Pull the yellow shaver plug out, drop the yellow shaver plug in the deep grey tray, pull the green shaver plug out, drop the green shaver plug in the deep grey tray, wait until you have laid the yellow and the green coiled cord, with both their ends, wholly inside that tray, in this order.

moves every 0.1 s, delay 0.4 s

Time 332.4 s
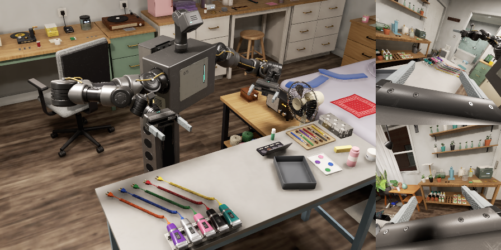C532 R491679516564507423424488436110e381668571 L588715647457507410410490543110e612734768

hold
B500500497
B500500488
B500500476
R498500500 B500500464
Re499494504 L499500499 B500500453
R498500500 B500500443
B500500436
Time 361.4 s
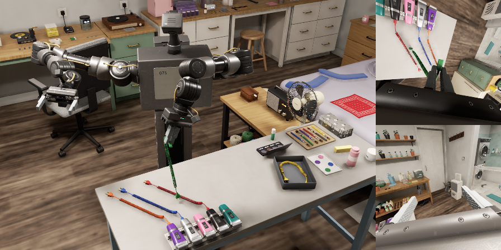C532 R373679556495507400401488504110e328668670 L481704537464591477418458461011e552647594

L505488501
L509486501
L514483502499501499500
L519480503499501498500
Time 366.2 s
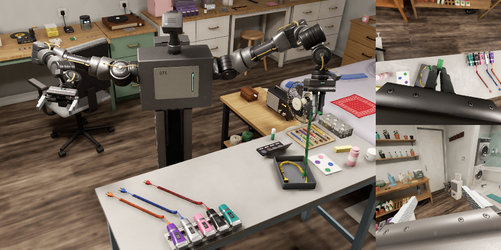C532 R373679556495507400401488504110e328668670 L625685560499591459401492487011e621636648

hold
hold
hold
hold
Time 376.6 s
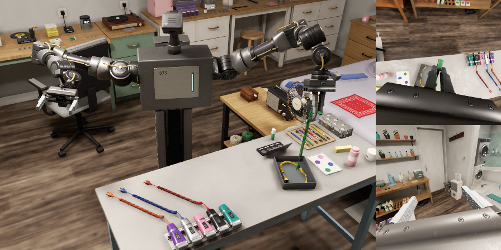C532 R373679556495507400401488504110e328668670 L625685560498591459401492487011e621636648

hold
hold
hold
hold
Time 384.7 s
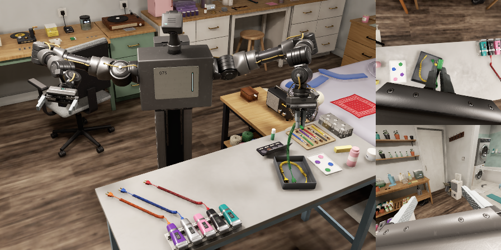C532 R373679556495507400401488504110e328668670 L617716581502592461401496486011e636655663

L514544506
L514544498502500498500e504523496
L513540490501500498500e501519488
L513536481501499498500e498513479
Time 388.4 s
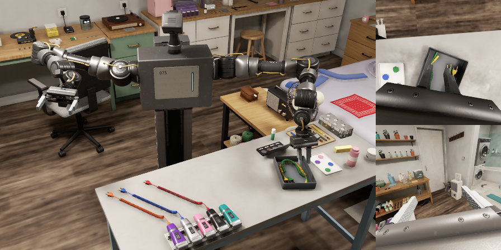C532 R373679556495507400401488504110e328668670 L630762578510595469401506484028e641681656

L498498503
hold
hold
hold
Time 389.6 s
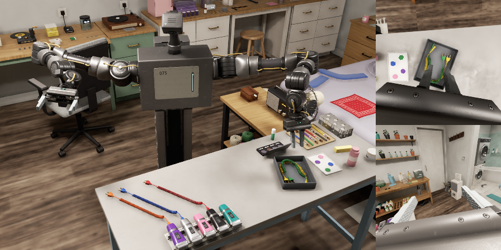C532 R373679556495507400401488504110e328668670 L622745588510595470401506484028e642676662

hold
hold
hold
hold
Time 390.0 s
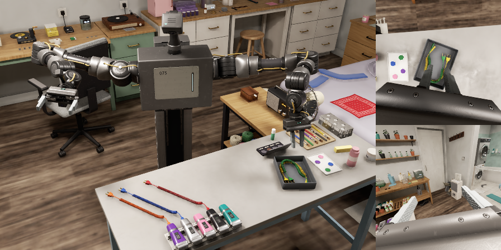C532 R373679556495507400401488504110e328668670 L622745588510595470401506484028e642676662

hold
hold
hold
hold
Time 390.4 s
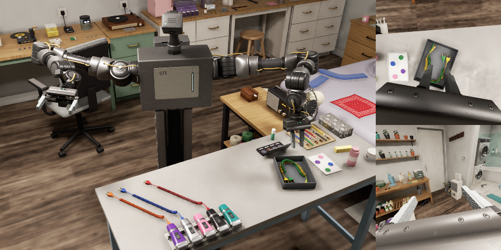C532 R373679556495507400401488504110e328668670 L622745588510595470401506484028e642676662

hold
hold
hold
hold
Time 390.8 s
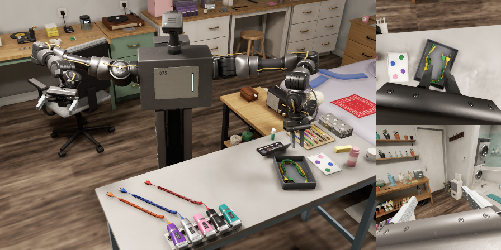C532 R373679556495507400401488504110e328668670 L622745588510595470401506484028e642677662

done
